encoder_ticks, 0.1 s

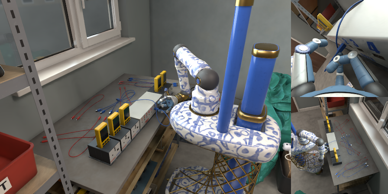R joints 46 74 -12 111 68 96 -24, 363 -70 813, 46 88 -5, 21 -17 -96, 39, tips 0 -42 144, -18 -10 95, -16 12 148. Torso joints 528. Base. Camera -118 975 1501, 43 -77 -47, -88 -47 -4
2567,2891,1914,3311,2823,3137,1775,39,0,-42,144,-18,-10,95,-16,12,148,528,0,0,2048

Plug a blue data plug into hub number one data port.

2599,2888,1887,3292,2782,3165,1780,45,0,-42,144,-18,-10,95,-28,3,145,528,0,0,2048
